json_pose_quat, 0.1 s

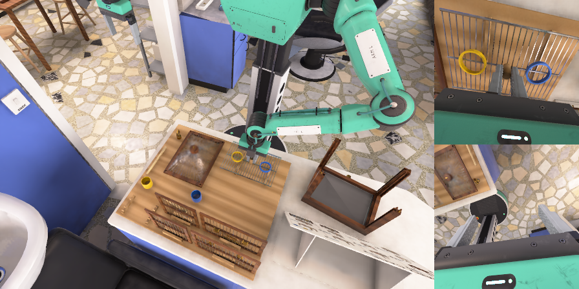R 475 -349 468, 0 0 -100, 0 -100 0, 110. L 463 188 87, 2 0 -100, -15 99 0, 15. Base. Camera 981 373 930, -49 -33 -81, -54 84 -2
{"right": {"position": [0.475, -0.349, 0.468], "rotation": [0.000, -1.000, 0.000, 0.002], "gripper": 0.110}, "left": {"position": [0.463, 0.188, 0.087], "rotation": [0.009, -0.074, 0.997, -0.002], "gripper": 0.015}, "base": [0.000, 0.000, 0.000]}

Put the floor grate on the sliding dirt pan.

{"left": {"position": [0.464, 0.188, 0.126], "rotation": [0.008, -0.074, 0.997, -0.002], "gripper": 0.001}}
